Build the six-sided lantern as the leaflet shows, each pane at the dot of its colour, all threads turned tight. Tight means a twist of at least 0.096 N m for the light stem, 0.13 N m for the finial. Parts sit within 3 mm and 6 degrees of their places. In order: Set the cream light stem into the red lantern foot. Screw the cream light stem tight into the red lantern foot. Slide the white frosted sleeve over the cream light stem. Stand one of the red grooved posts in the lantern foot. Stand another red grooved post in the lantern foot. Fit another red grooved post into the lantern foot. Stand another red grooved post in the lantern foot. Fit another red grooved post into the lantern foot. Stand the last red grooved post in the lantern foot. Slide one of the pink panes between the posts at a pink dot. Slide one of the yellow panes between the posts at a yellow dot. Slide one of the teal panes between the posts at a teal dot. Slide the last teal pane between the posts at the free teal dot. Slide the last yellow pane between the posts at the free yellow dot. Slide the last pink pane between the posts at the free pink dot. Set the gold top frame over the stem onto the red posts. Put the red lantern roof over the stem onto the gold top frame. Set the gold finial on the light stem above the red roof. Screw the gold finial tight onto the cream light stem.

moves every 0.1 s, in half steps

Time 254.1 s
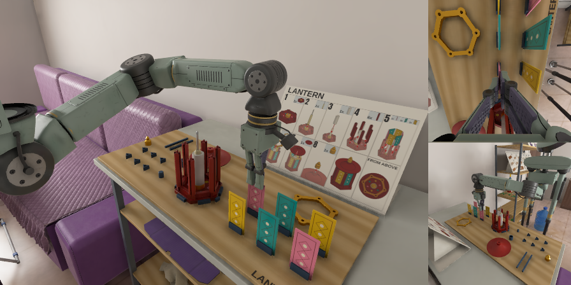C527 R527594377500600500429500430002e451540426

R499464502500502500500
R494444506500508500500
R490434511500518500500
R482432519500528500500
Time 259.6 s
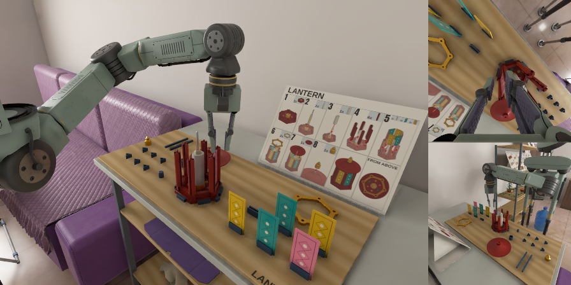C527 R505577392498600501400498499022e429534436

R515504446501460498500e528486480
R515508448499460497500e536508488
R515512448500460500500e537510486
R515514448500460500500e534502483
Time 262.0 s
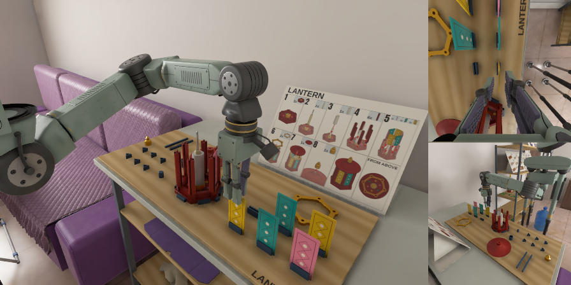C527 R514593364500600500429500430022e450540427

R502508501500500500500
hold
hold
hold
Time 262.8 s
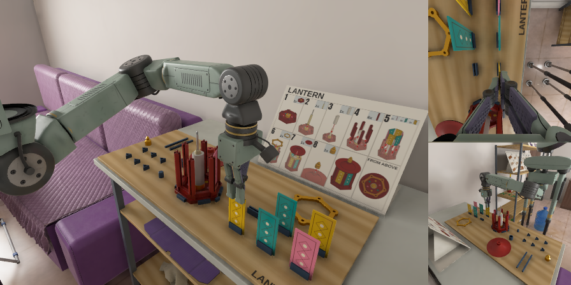C527 R514594364500600500429500430002e450540427

R490438509
R482424521
R469412533
R459408543499500502500
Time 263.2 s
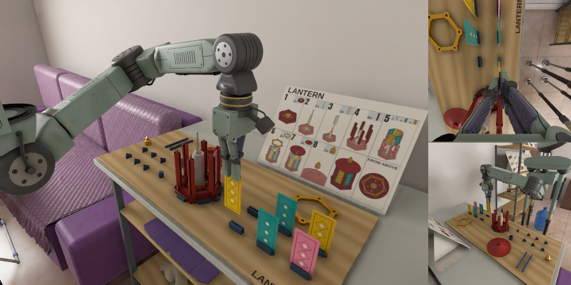C527 R510578367500600500429500430002e445534427

R454402549497502501500
R454406551
R447414558
R441428564
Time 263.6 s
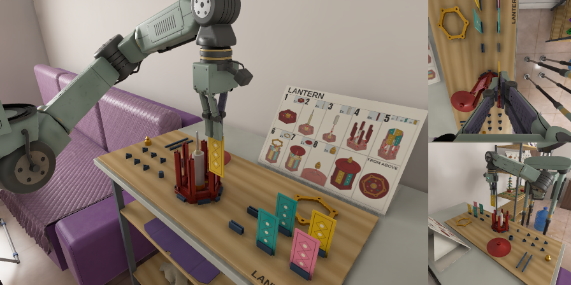C527 R502561376501600498428499430002e433528431

R433454574499500502500
R427480580
R433502574
R443510562499502502500
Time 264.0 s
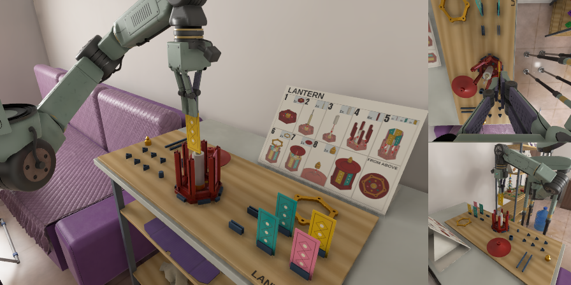C527 R486553393501600498428499430002e417530438

R462516541
R479518522e471508511
R494514506e484498503
hold
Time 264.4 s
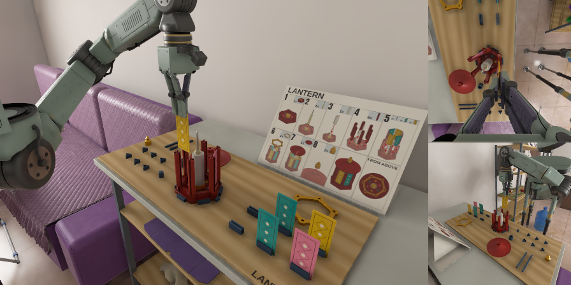C527 R480555398500600498428498431002e410533441

R500502500
hold
hold
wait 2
R500510500500498500500
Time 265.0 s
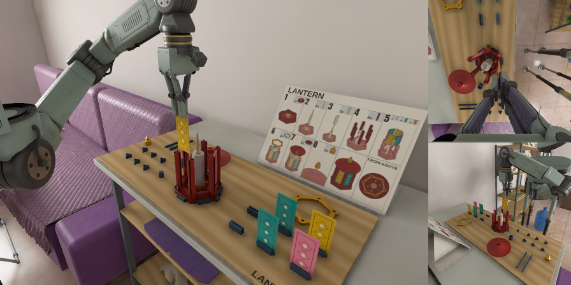C527 R480556398500600498428498431002e410533441

R499518497
R498526499
R500528500499500502500
R500542500
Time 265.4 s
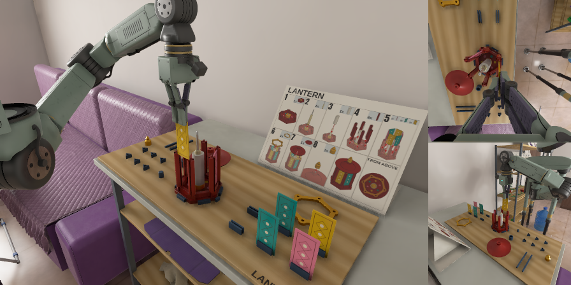C527 R480561398499600498428498430002e409535442

R503552499
R500566500
R500572500e482516508
R500570500e473500503
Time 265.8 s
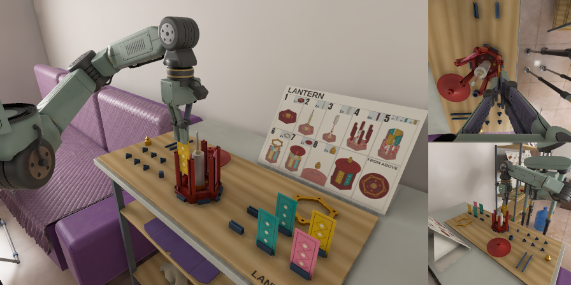C527 R480575398499600498428497430002e407540444

R500560500e480500503
R500544500e492510505
R499528502e496512505
R500512500e499508502
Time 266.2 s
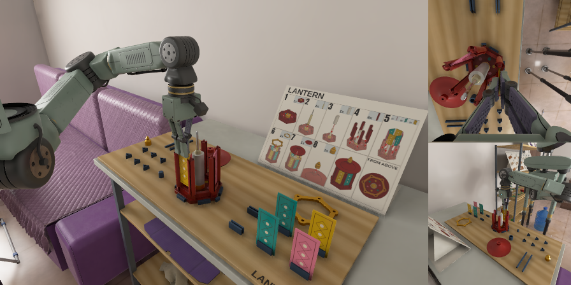C527 R480583398499600498428497430002e405541445

R500504500
hold
hold
R500498500500500500510
R500498500500500500507
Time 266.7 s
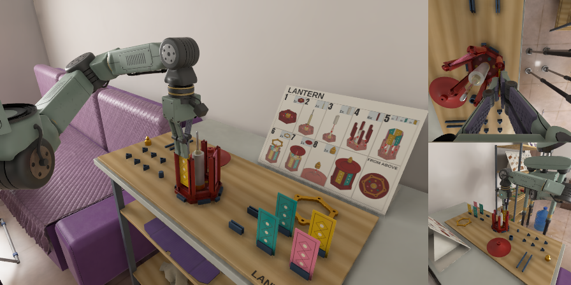C527 R480584398499600498428498430005e405541445

R500496500
R500494500
R501482498
R503472497500500500509
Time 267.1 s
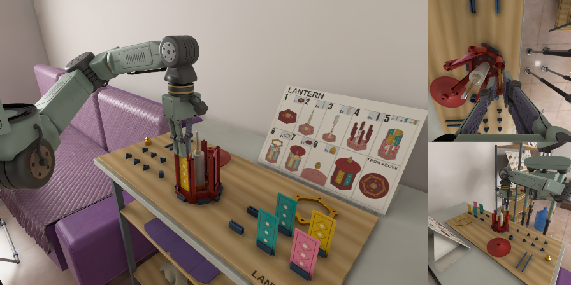C527 R480582398499600498428497430013e405541444

R519470488
R538480478
R562496463502500501500
R579508452503498499500
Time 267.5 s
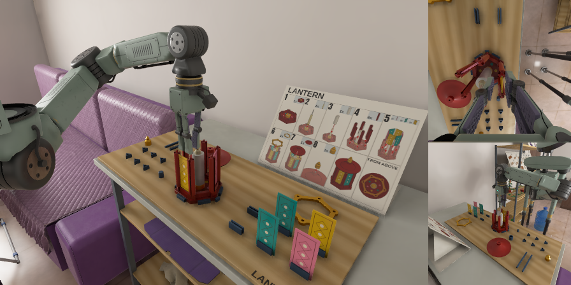C527 R485578395499600498428497430022e413537442

R591514443
R596514441
R598514442501500498500
R596516441
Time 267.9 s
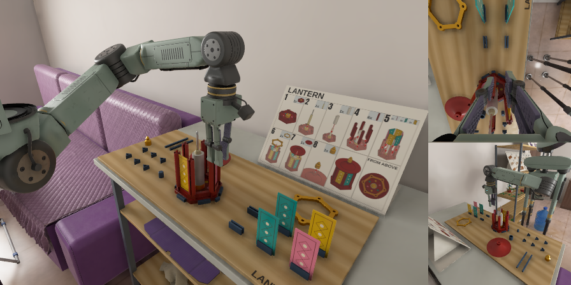C527 R506580383499600499429498430022e434535434

R598516440
R596516441
R595514443501498496500
R594514445
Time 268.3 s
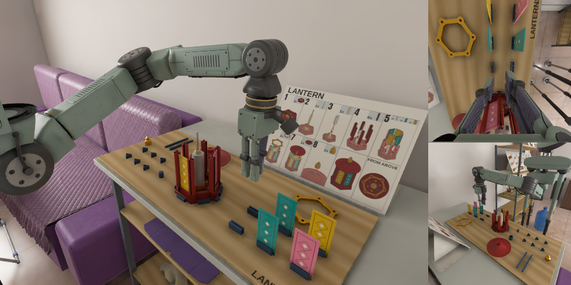C527 R526583371499600499429499430022e453536422

R584514450
R568514459501500498500
R544516473
R524518487
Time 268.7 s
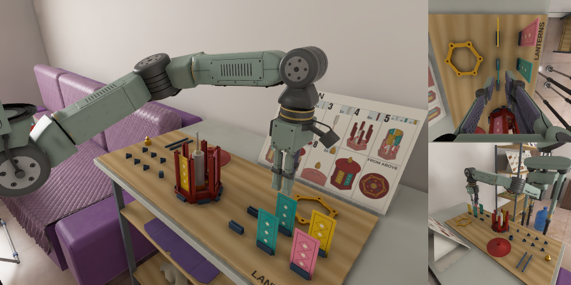C527 R541586362499600500429499429022e465538410

R507514498501500498500
R503506499
hold
hold
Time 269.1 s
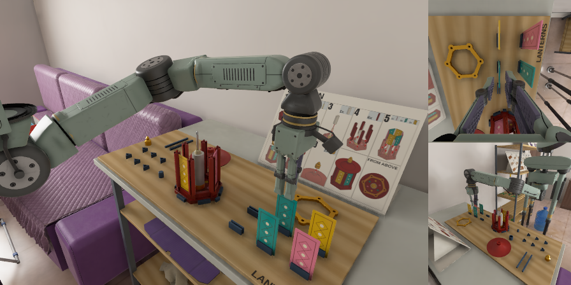C527 R542588362500600500429500429022e466539410

hold
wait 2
R500510500
R500522500
R501528503
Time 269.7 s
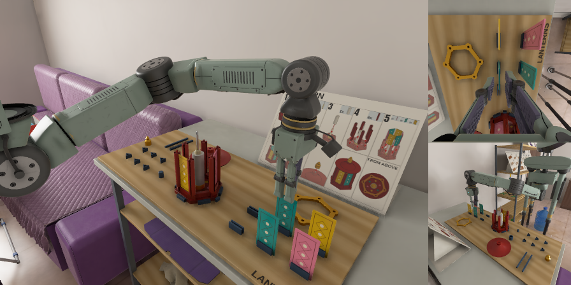C527 R542591362500600500429500429022e466540410

R501524503500502500478
R500514500
R498508499
hold
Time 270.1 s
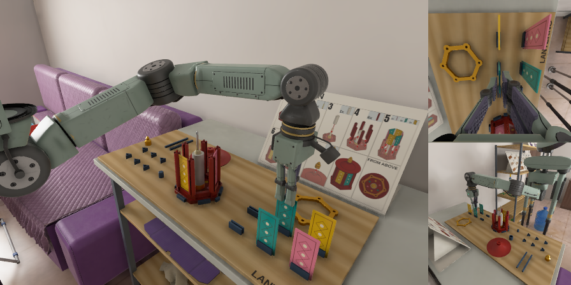C527 R542593362500600500429500430009e466542411

hold
hold
hold
hold
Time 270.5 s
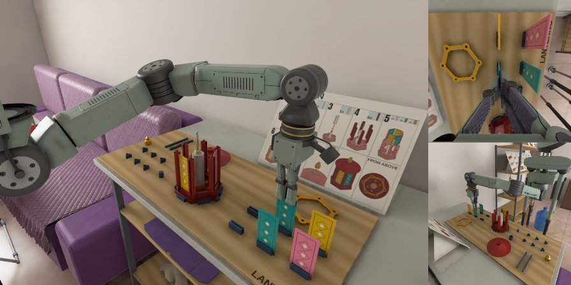C527 R542594362500600500429500430002e466542411

R502482501
R499464502500498500500
R487450508500492500500
R472444518500484500500
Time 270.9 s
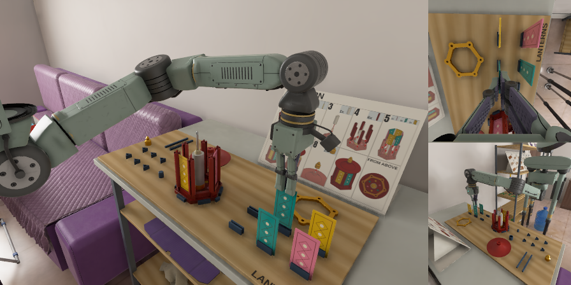C527 R540586363500600500431500427002e465539411

R458448529500474500500
R443456539499466502500
R435458545499462502500
R435458545499460502500e446494551
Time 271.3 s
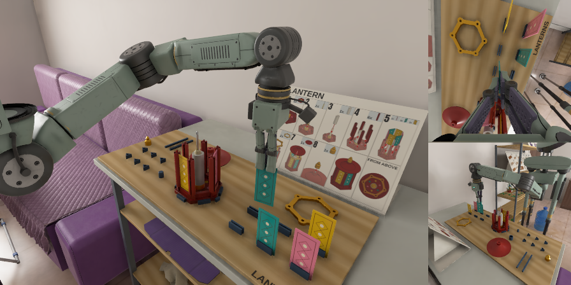C527 R528577371501600500450500413002e455532418

R432456546499458502500e446498549
R432458548497458501500
R432458546499460502500
R433458544499460502500
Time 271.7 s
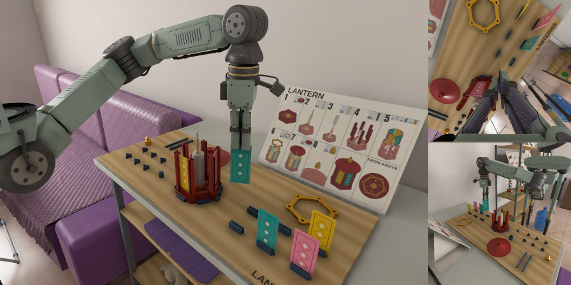C527 R514568380501600499478499402002e441529427

R435458545499460502500e444498533
R434458546499460502500e444506533
R434460546499460504500
R436460543499462504500
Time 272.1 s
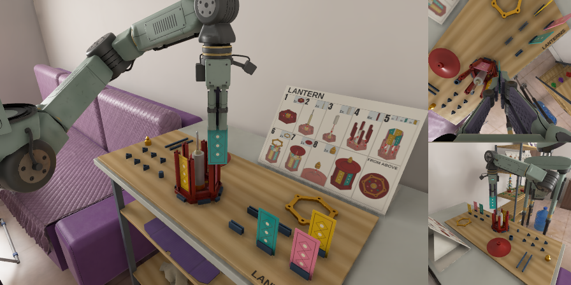C527 R501559389500600498506498400002e428528433

R444464537499466502500
R457474531499474502500
R474490520499484502500
R486504510499490502500
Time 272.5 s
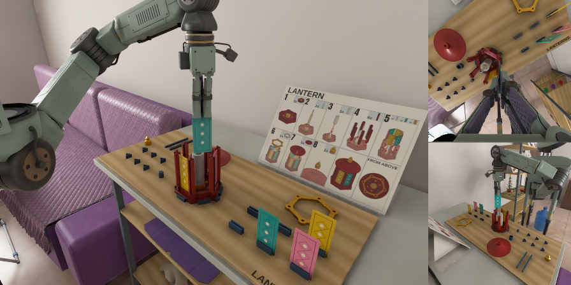C527 R493555394500600498522498402002e417525435

R494508504
hold
R500500500
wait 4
R500510500501500498500
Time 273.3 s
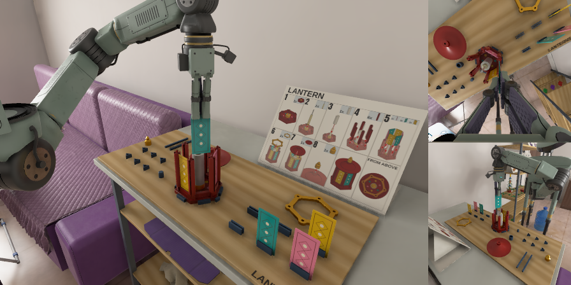C527 R492556395500600498524498403002e416525435

R498520499
R498526499503498499500
R501528498
R500540500500500500500
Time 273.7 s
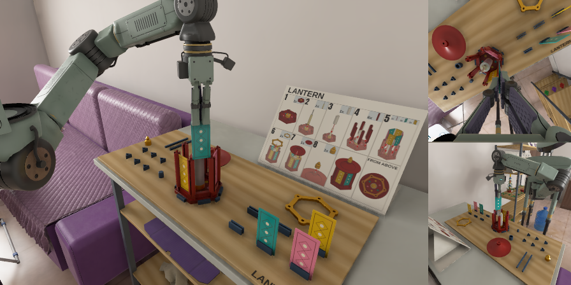C527 R492561394501600499525499403002e415526436

R500554500
R500566500
R500572500
R500568500
